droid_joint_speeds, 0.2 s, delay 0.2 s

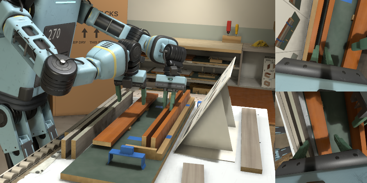R joints 65 26 -67 106 -114 84 -19, 404 -29 99, 0 33 -94, 100 0 0, 84. L joints 76 13 -72 67 -105 74 -41, 538 4 75, 1 -35 -94, -100 0 -1, 15. Torso joints 500. Base. Camera 799 -1407 494, -25 94 -25, 96 27 5

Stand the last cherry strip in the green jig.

[-0.10, -0.02, -0.09, -0.10, -0.15, -0.15, -0.07, 0.28, 0.04, 0.03, 0.03, 0.08, 0.04, 0.06, 0.04, 0.73, 0.000, 0.000, 0.000, 0.00]
